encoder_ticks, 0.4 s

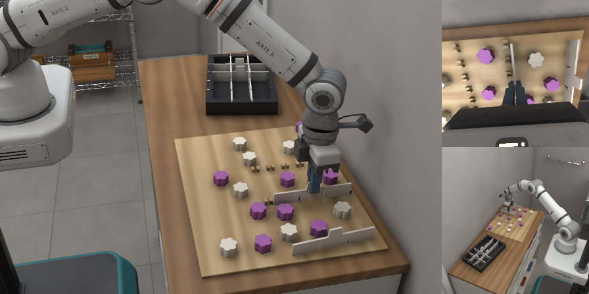R joints 28 59 67 0 54 -28, 663 -319 53, 0 0 -100, 1 -100 0, 3. Torso joints 544. Base. Camera 325 -1080 723, 15 80 -57, 98 -19 -1
2365,2720,2816,2049,2657,1727,3,544,0,0,2048

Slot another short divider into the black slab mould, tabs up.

2355,2657,2837,2048,2699,1743,0,544,0,0,2048
